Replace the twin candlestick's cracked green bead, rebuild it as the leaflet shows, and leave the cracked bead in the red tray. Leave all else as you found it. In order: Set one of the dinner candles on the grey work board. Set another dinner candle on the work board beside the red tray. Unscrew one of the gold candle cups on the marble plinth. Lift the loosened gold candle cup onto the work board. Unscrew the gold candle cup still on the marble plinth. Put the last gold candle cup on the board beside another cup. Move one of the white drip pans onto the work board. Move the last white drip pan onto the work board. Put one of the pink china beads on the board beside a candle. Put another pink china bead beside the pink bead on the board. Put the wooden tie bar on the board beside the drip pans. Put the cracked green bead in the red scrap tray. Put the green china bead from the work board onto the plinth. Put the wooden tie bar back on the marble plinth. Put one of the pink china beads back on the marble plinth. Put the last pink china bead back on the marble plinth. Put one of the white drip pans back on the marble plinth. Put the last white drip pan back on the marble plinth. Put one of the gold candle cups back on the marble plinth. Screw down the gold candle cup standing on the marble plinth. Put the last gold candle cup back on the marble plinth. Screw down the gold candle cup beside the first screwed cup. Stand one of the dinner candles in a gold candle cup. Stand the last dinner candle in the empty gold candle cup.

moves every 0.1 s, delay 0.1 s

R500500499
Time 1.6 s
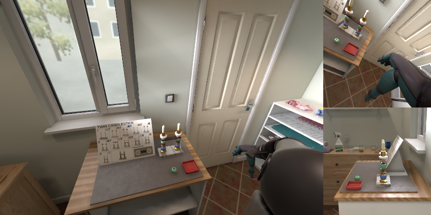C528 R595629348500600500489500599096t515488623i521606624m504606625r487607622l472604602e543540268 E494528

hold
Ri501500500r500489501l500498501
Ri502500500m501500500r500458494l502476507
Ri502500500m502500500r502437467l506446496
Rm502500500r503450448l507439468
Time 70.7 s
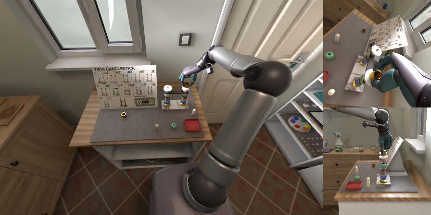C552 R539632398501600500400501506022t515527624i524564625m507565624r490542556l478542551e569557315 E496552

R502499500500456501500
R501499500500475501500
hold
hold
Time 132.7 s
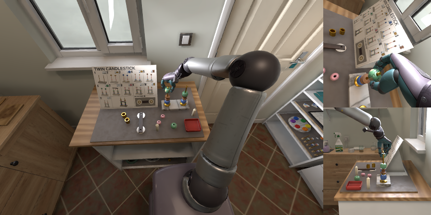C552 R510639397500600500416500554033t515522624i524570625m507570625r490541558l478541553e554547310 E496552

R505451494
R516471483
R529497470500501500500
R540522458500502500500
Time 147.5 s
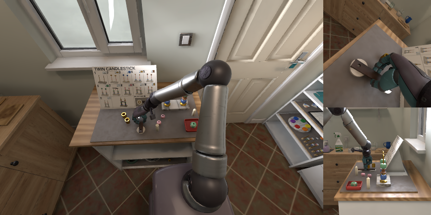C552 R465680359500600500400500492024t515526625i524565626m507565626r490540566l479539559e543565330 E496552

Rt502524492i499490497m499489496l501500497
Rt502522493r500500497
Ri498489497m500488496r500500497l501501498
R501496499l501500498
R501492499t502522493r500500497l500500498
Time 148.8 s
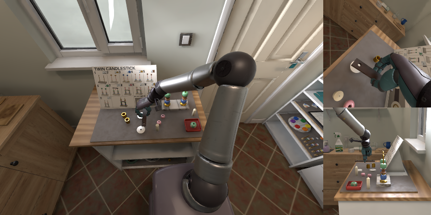C552 R475658360500600500400500496021t515528624i523564625m507564625r490541557l478541552e549550315 E496552

R563452528500549500500t501522493i499490497r499502499
R562456534499556500500
R561460541499559500500
R559463546500560500500
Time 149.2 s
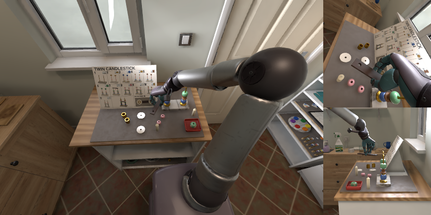C552 R496641369500600500411500545021t515528624i523564625m507564625r490542556l478542551e550537294 E496552

R555469549501558499500
R551474551501555499500
R543485548501547499500
R535497544501537499500
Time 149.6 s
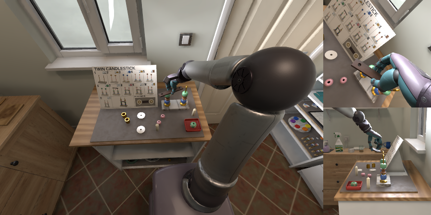C552 R516630385500600499461501592021t515528624i523564625m507564625r490543556l478542551e540533286 E496552

R523505531501523499500
R512505517501512499500
hold
hold
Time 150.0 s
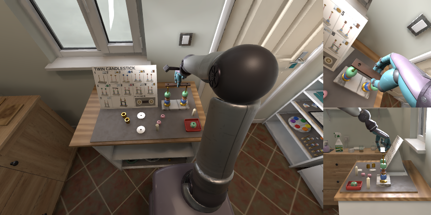C552 R525630397499600500494500600021t515528624i523564625m507564625r490543556l478542551e534535292 E496552

hold
hold
hold
R500503499500498500500
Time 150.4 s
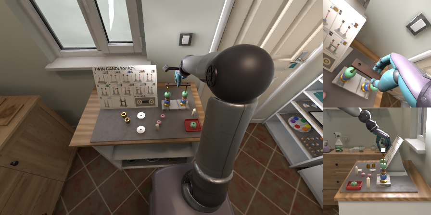C552 R525630398500600500495500600021t515528624i523564625m507564625r490543556l478542551e533535293 E496552

R500506499500497500500
R500508499
R500508499
R500507499
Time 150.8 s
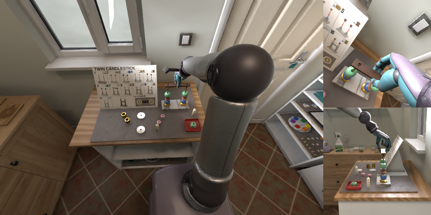C552 R525632398500600500493500600021t515528624i523564625m507564625r490543556l478542551e534536294 E496552

R500506499
R501504499
hold
R501500499
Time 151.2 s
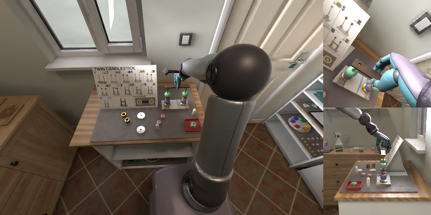C552 R525634398500600500493500600021t515528624i523564625m507564625r490543556l478542551e534536295 E496552

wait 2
R501501499
R501504499
R501507499
R500508499
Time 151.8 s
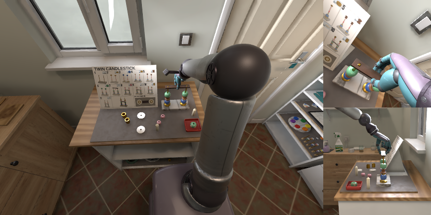C552 R525635398500600500493500600021t515528624i523564625m507564625r490543556l478542551e534536295 E496552

R500506499
hold
hold
hold
